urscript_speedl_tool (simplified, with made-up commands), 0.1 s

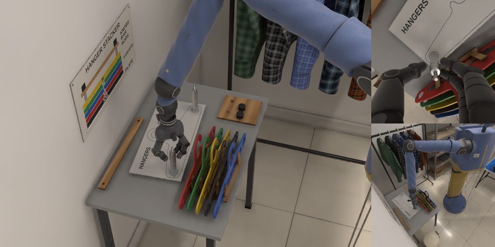R -108 1609 1449, 1 100 1, 89 -1 45, 30, tips 0 -27 176, 15 26 178, -15 25 178. Base. Camera 2504, -2 71 71, 100 3 0

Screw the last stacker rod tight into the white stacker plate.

speedl(in_tool([0.001, 0.009, -0.001, 0.00, 0.01, -1.94]), a=5)
rq_move(205)
set_thumb([0.000, 0.000, 0.000])
set_index([0.000, 0.000, 0.000])
set_middle([0.000, 0.000, 0.000])
set_base([0.000, 0.000, 0.00])
